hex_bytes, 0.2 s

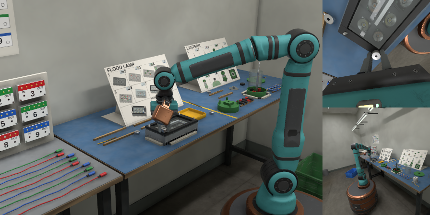R 15 656 1458, 0 100 0, 99 0 10, 23. Base. Camera 730, 0 36 93, 100 -1 0

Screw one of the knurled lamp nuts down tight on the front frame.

7FF806803801808D2EFEE800800800
